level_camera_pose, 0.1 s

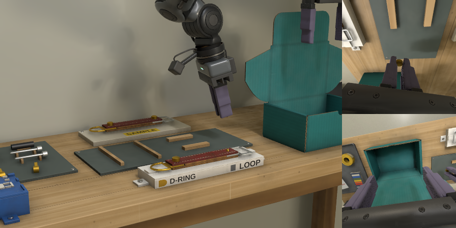R 340 121 1155, 0 100 0, -86 0 -51, 94. L 118 285 1141, 25 97 7, -26 0 97, 14. Base. Camera 358, 0 25 97, 100 0 0
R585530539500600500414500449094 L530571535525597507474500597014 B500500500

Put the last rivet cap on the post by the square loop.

L529570523525597507474500597000
